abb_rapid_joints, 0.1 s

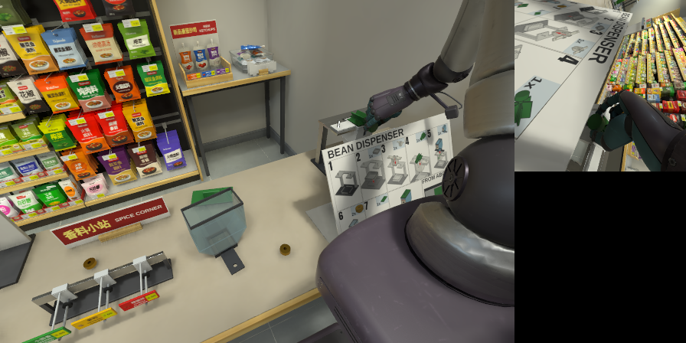R joints 42 47 -9 92 -120 -62 -3, 499 -279 1027, 53 -14 -84, 13 99 -9, 15, tips 16 27 124, 21 68 126, 7 45 63, -10 43 56, -20 38 54. Torso joints 823. Base. Camera -7 296 1419, 73 -26 -63, -38 -93 -6
MoveAbsJ [41.6,46.8,-9.0,91.7,-119.7,-62.5,-3.1], vmax, fine, tool0;
g_MoveTo 14.9;
Set_thumb [15.9,26.6,124.2];
Set_index [21.1,68.0,125.7];
Set_middle [6.7,45.0,63.1];
Set_ring [-9.9,43.3,55.9];
Set_little [-20.1,38.3,53.8];
Set_torso [823.3];
Set_base [0.0,0.0,0.0];

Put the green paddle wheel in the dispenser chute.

MoveAbsJ [41.6,46.8,-8.9,92.0,-119.4,-62.1,-3.3], vmax, fine, tool0;
g_MoveTo 0.2;
Set_thumb [20.5,57.5,112.2];
Set_index [19.9,37.2,112.4];
Set_middle [6.7,45.1,63.1];
Set_ring [-10.0,43.4,55.5];
Set_little [-19.9,38.5,54.0];
Set_base [-0.1,0.0,0.0];
